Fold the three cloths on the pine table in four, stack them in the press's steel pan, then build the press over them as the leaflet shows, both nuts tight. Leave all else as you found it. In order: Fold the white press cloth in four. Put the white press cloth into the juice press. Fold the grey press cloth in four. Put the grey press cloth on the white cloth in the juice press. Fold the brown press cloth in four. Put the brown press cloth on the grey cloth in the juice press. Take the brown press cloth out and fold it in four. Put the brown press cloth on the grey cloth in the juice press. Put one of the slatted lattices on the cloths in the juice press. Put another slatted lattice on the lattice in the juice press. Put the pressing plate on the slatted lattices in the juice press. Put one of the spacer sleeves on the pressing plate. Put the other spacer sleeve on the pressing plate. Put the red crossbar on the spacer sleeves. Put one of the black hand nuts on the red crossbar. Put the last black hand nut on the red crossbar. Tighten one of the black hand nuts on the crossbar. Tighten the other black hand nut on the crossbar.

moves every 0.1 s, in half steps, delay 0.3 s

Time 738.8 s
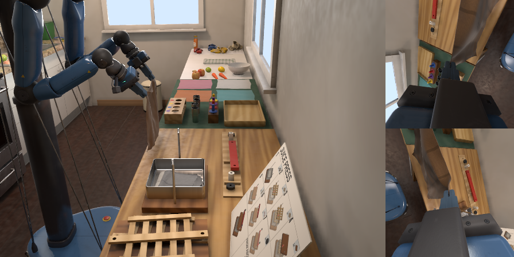C523 R447608590557574537582444486002e340593565 L448607649558581488419558499002e347594680

R530530499493502510500 L530530499500500508500
R533524499493502510500 L533524499500500508500
R541520499493500510500 L541520499501500510500
R550518499494500508500 L550518499501502510500
R557516498494500508500 L557516498500502508500
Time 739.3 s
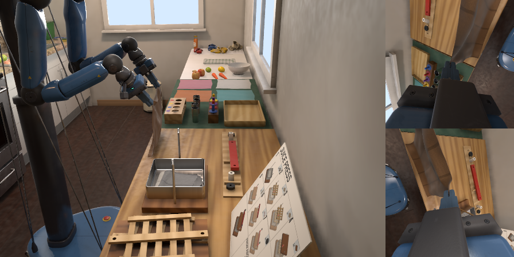C523 R454618590551581530586450489002e349595564 L456617649551585489414551499002e354595677

R558516497493500510500 L558516500500500508500
R555516497496500510500 L555518500501500510500
R551518498497500508500 L551518498501500510500
R550518499497500508500 L550516497500500508500
R550516499497500508500 L550516499500500508500
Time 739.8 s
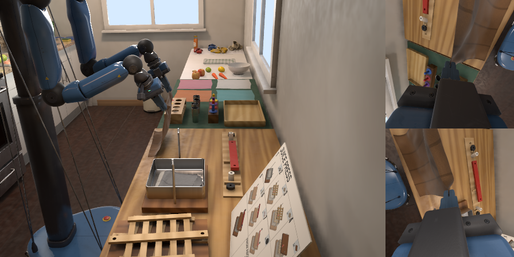C523 R470623590543586526590457492002e368596566 L471623649543590489410543500002e372596672

R550516497496500510500 L550518499500500508500
R548520498496500510500 L548518498500502508500
R547520499497500508500 L547520499501502507500
R544520499498498507500 L544520499501500507500
R542520498498498507500 L541520499501500507500
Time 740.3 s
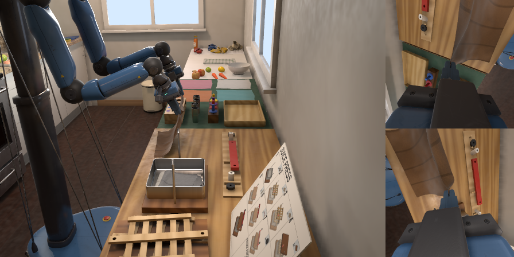C523 R482628589536590523593464493002e382594568 L483627648535593489407536500002e385594670

R540520498498500507500 L541520499501500507500
R535520499500500506500 L535520499500500506500
R530518499500500506500 L530518499500500506500
R523512498499500504500 L521514499
R516508499 L516508499500500503500
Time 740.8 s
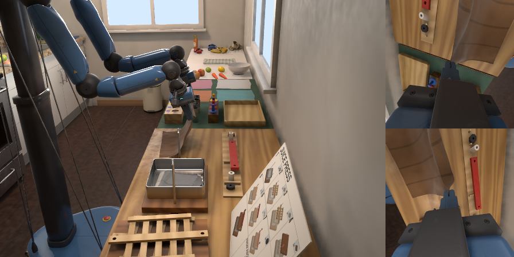C523 R494634589529593522596471495002e397590569 L496634648529595489404529501002e400589668

R506504500
R500500500501500501500
L497500500
L500500500
hold
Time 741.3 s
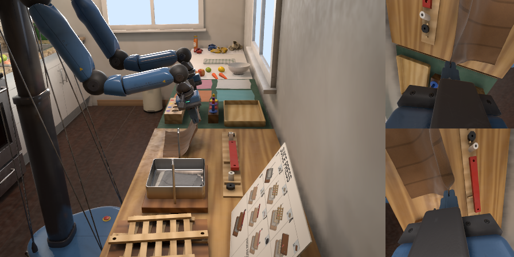C523 R499637589526594522596474495002e404586569 L500636648526596489403526501002e406586667

hold
R500500500
hold
hold
hold
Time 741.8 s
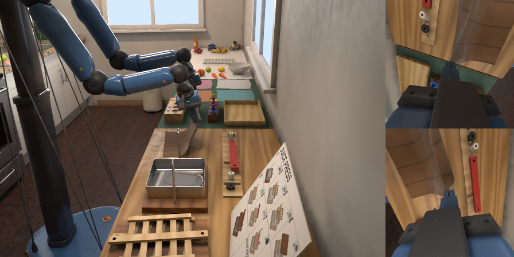C523 R499637589526594522597474495002e404586569 L500637648526596489403526501002e407586667

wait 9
R500508497496500496500 L497510497500498497500
R501518496496498490500 L493520496500496492500
R499524496496496484500 L486526494500494486500
R497528494495496483500 L483526494500492483500
R493526496493498481500 L477526494500492483500
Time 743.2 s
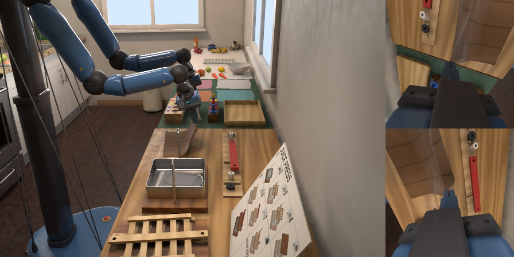C523 R499638589527594521596473495002e403587570 L500637648527596489404527500002e406586667

R487524496495498480500 L473524495502494482500
R473520498496498482500 L468522498500498483500
R460516499499500484500 L462516501499500484500
R455516499500502486500 L458516499499500487500
R458518499500502489500 L459518498500498489500
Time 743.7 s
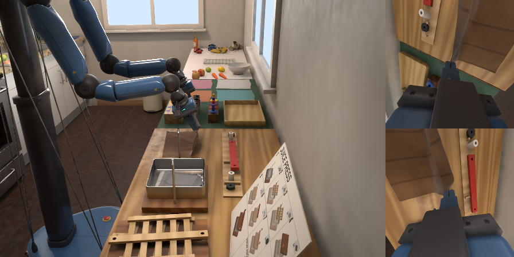C523 R498645588542589518591458499002e394591569 L495645646541591492409541495002e393591668

R460520499500500492500 L462520498500498489500
R462524498500500492500 L462524498500500492500
R462526498500500492500 L463526499499500493500
R465526498500502492500 L463526499499500493500
R468528498500502494500 L466528499500500492500
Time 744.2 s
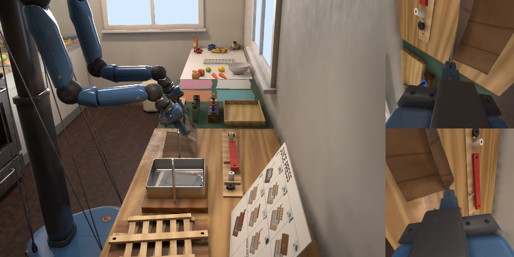C523 R487650587552584517585447499002e377595568 L484650646552585493415552494002e377595671

R468532498500500494500 L469530499500500492500
R470534501499500493500 L470534498500500494500
R473536501499500493500 L473536498500500494500
R476538498500500494500 L477538500500500494500
R479540498502500493500 L480540500500500494500
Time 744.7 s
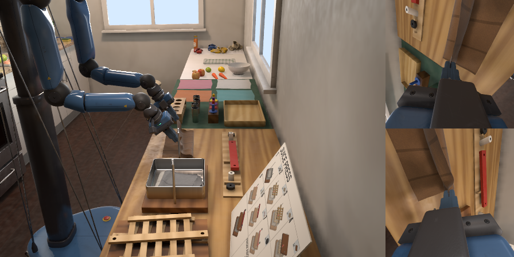C523 R476659587558580516581441499002e364596566 L474659645558581492419558494002e364596674

R484536498 L484536498499500493500
R489532500500502494500 L489532500
R494524500 L492526500500500497500
R494518500500500497500 L494518500500500497500
R497510500 L497510500
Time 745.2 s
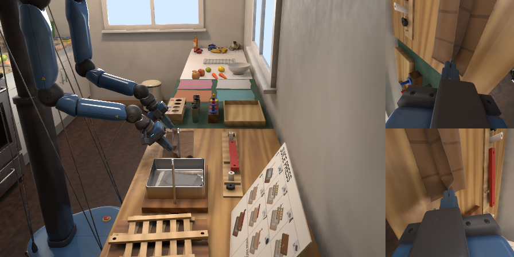C523 R471669586562577517578437498002e360596565 L469668645563578492422562493002e361596675

hold
hold
hold
hold
hold
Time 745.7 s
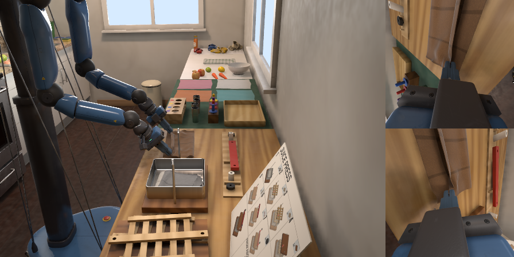C523 R470673586564575516576435498002e360596565 L467673645564577492423563493002e361596675

L501498501
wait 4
R499500499
R494500500 L497500500
R492500500 L494500500
R489500500 L492500500
R487498498 L489500500
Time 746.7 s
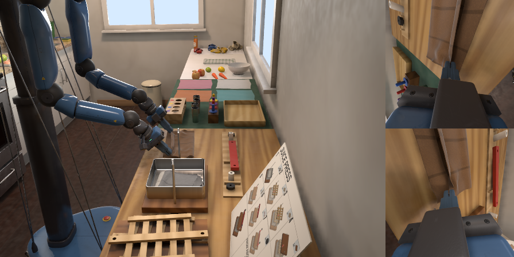C523 R469673586564575516576435498002e359596565 L467673645564577492423563493002e361596675

R487498498 L490500501
R489500500 L494500500
L497498500
R499500501
L500500500
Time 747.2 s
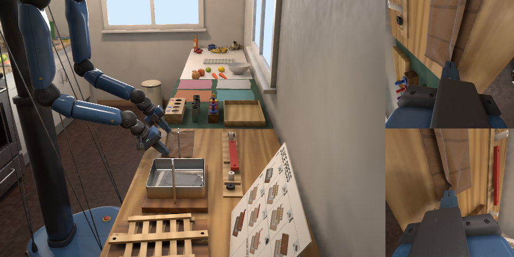C523 R466673586564575516576435498002e357596565 L465673645564577492423563493002e359596676

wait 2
R500500500500500500510 L500498500500500500510
R500498500500500500506 L500498500500500500506
R500498500500500500511 L500498500500500500511
hold
R500498500
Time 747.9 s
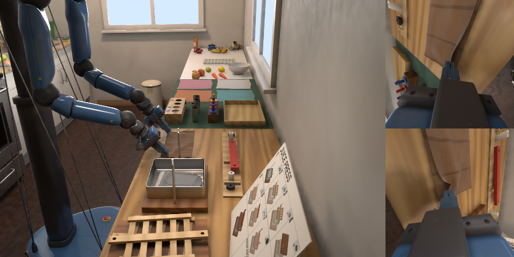C523 R466673586564575516576435498002e356596565 L465673645564577492423563493002e359596676

L500498500
hold
hold
R499500499500500500505 L500500500500500500505
hold
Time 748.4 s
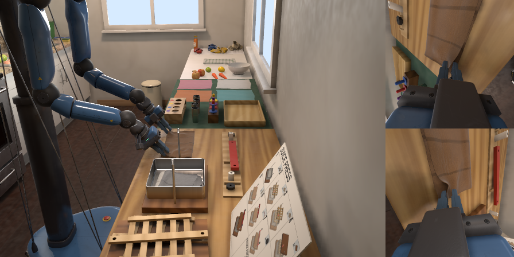C523 R466672586564575516576435498013e356596565 L465672645564577492423563493013e359596676

R497498500 L497498500
R490492498 L490492501
R483486497 L483488503
R479482495 L480484502
R482476495 L482478501
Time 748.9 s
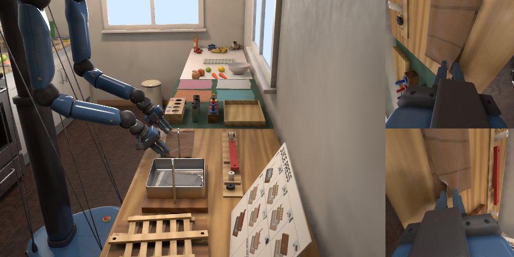C523 R466672586564575516576435498018e356596565 L465672645564577492423563493018e359596676

R484474498500504506500 L487474501499496504500
R490470498503508511503 L493472501496492510503
R492468500503508514500 L497468503494490514500
R494468500503506514504 L497468503494490514504
R497472503503506511500 L499472501497492511500
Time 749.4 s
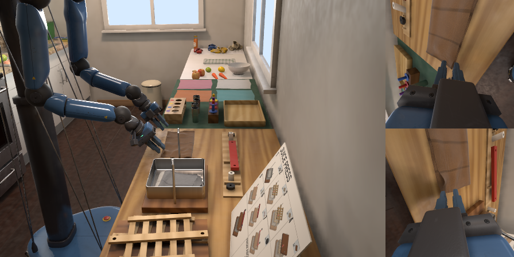C523 R460666585562577515578438496018e349595564 L460666646562578493422561491018e353595678

R499478501501504507500 L499478501498494507500
R499488501501502504500
hold
hold
L500498500
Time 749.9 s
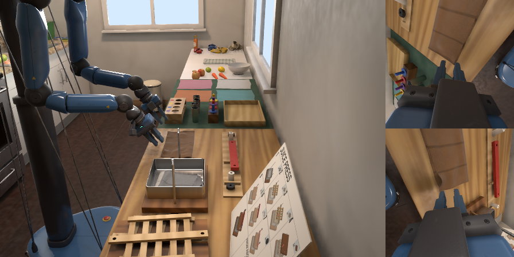C523 R459659585555582514583446491022e350595563 L459659646555584494417553483022e354595678

hold
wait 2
R496492493501506501500 L503496503497494503500
R495484486506514506504 L507494504494488508504
R492476480508520509500 L511490506491482511500
R491472476508524511508 L513488507490478513507
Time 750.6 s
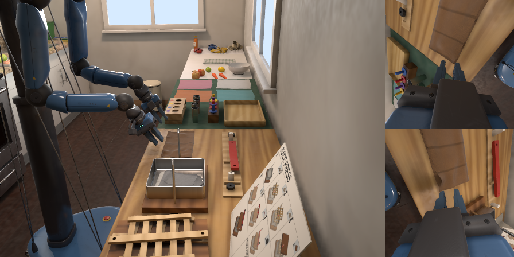C523 R459658585554583513584447488022e350595564 L459659646554584494417552481022e354595678

R489470472510528513500 L513488507490476513500
R489468469512530513503 L514488509488474514503
R488468467512530513500 L514488509487472515500
R488470464511530514503 L514488509488472517500
R489472463511530514500 L514490506490474515500
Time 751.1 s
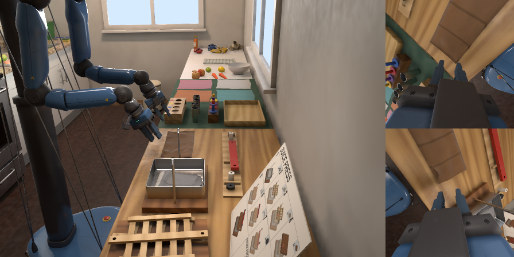C523 R456650578548587509583458463033e349595564 L463656648545589496418539459032e361596675

R489474463511532514503 L515490505488474514505
R489476463511532514500 L514494506488472514500
R491478462510530513503 L515496505488472514503
R491480459508530511500 L515496505490472515500
R489480457508532511504 L514498503493470515500
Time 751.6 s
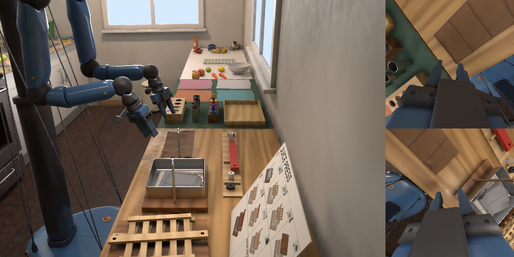C523 R453642568538592506573475436039e351595566 L467653650533594496428522434037e370596672

R489482457507534510500 L514500503496470513500
R492482455506534509503 L515500505496470513505
R491484450505534511500 L515498505497468514500
R491486450505534511504 L514498503497468514500
R491486450504532510500 L514500503497468514500
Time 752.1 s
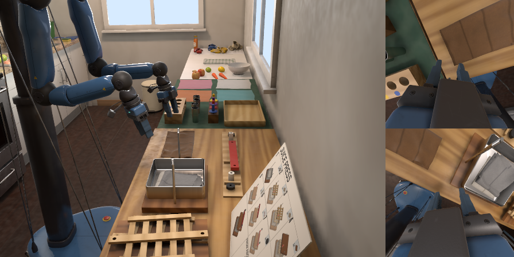C523 R451638557531595504553486417049e354596567 L471653651522597496445509417045e379595671

R491486448504532510503 L514500503497468514504
R491486445505534511500 L516498502497468511500
R492488446505534511503 L514498500497470511500
R494492450506530509500 L513500499497472511500
R494494456504526507500 L511500500497476511503
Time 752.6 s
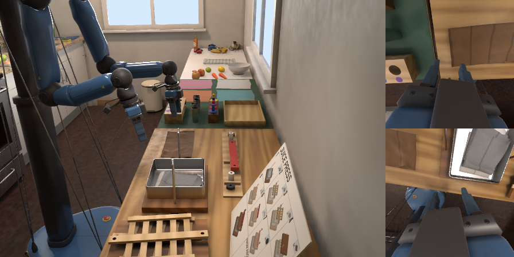C523 R448633541521598500522496402056e363596566 L475653652509600498476500403049e392592669

R494494465503520506500 L508498500497482508500
R495496474501514504500 L506498500500486506500
R499498487 L503498500500492503500
R500498497499502501500
R499498501
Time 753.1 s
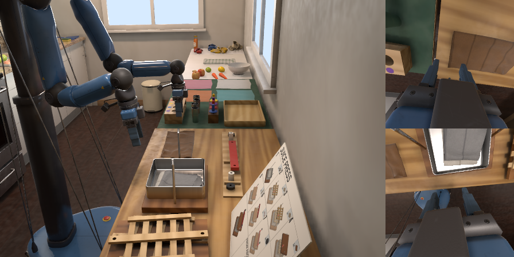C523 R447632530515599500501500400059e368596564 L478653652501600497496497400052e398589668

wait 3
L499500501
hold
L500500503 B500498500
L500500506
L500500506 B501497500
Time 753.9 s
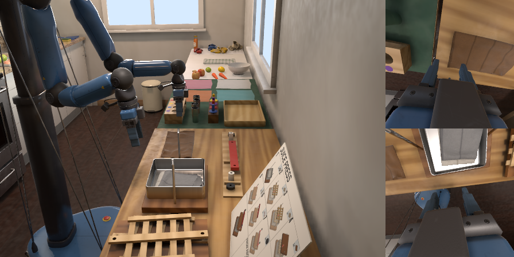C523 R446631530514599500499500400059e369596563 L478653652500600497498497400052e400589668

L498500507 B501496500
L497500508 B501495500
L498498510 B501495500
L498498513 B501494500
L497500514 B501493500
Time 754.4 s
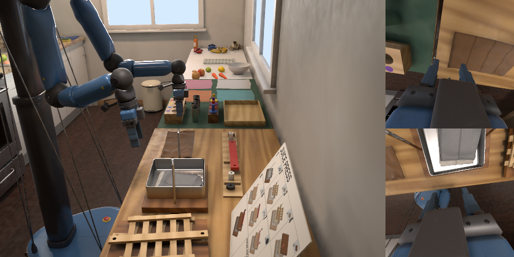C523 R447631528514599500499500400059e370596562 L478653652500600497498497400052e400589667

L497500514 B501493500
L498500516 B501492500
L497500517 B501491500
L497500520 B501491500
L497498520 B502490500
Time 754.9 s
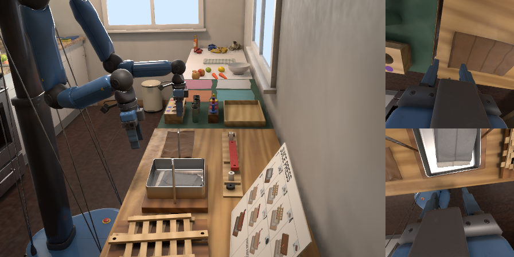C523 R447631524514599500499500400059e370596557 L478653652500600497498497400052e399590664

L498498521 B502489500
L497500523 B502489500
L497500523 B501489500
L495500524 B502488500
L495500527 B502487499
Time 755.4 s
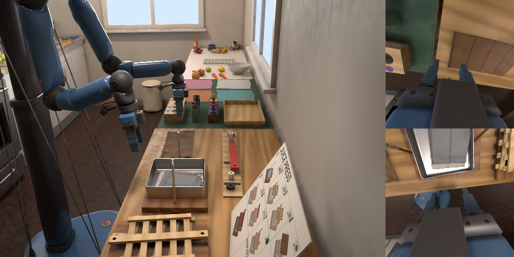C523 R448631519514599500499500400059e371596553 L478653652500600496498496400052e399590661

L495500527 B502487499
L497500528 B502486500
L497498528 B502486500
L497498528 B502485500
L495500530 B503485500
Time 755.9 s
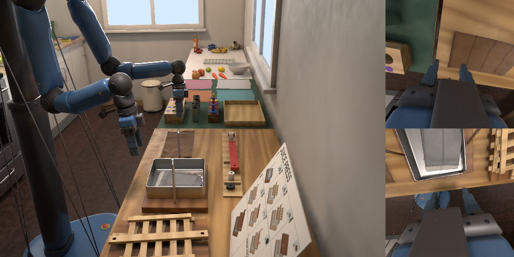C523 R449631512514599500499500400059e372596546 L478653652500600496498496400052e398591656

L494500531 B503485500
L497500531 B502485500
R500500500 L495500532 B502484500
L494498534 B503484500
L495498532 B503484500
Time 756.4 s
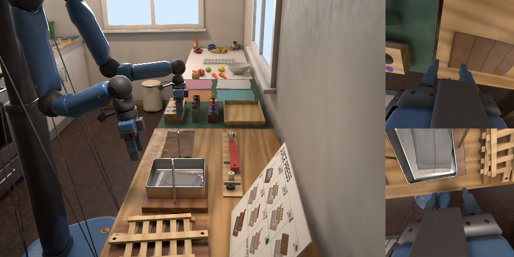C523 R450631503514599500499500400059e373596538 L478653652500600496498496400052e398591650

L497500534 B502484500
L497500534 B502483500
L494500534 B503483500
L494500534 B503483500
L497500534 B502483500
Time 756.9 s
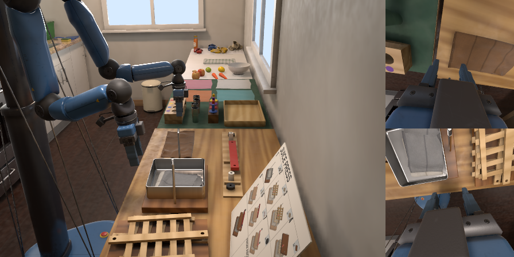C523 R451631493514599500499500400059e374596527 L478653653500600496498496400052e399591642

L497498534 B502483500
L494498534 B503483500
L495498535 B503483499
L497500534 B503483499
L495500532 B503484500
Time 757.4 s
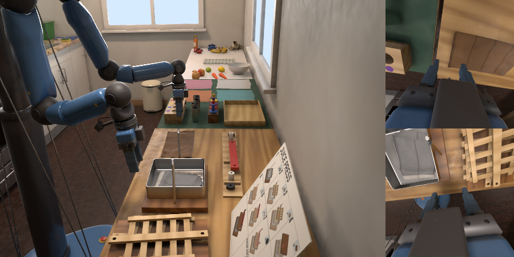C523 R453631484514599500499500400059e376596517 L478653653500600496498496400052e401591635

L495500532 B502484500
L495500535 B502484500
L494500534 B503484500
L494498531 B503484500
L495500530 B502484500
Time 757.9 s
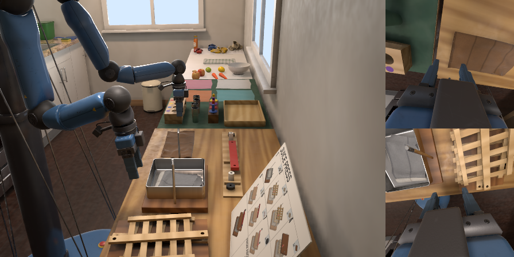C523 R454632475514599500498500400059e377596510 L478653653500600496498496400052e402591630

L497500531 B502485500
L495498530 B502485500
L495498530 B502485500
L495500530 B502486500
L497500528 B503487500
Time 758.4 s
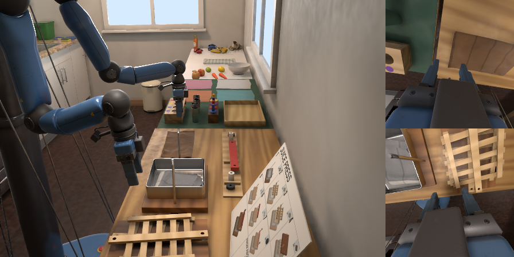C523 R455632466514599500498500400059e378596501 L478653653500600496498496400052e404590624

L497500525 B502487500
L497500525 B502487500
L497498525 B502488500
L495498524 B502488500
L497500523 B502489499
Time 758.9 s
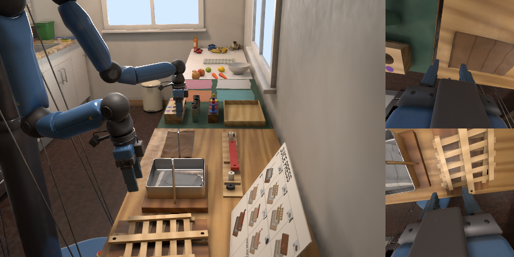C523 R456631459514599500498500400059e379596493 L478653653500600496498496400052e406589620

L495500521 B502489500
L497500520 B501490500
L497500520 B501491500
L498498518500498500500 B501492500
L497500517 B501492500
